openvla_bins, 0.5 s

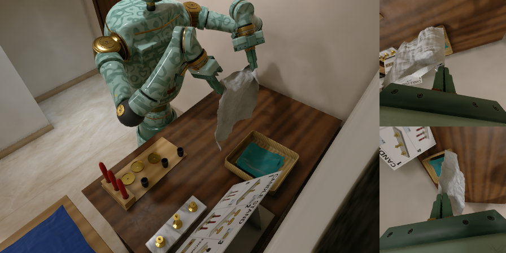R 99 -126 818, 55 61 57, -55 -25 79, 2. L 257 -244 954, 29 92 28, 95 -32 5, 2. Base. Camera 897, -2 -69 -72

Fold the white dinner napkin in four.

128 111 114 108 125 132 12 119 154 142 103 146 168 5 128 128 128
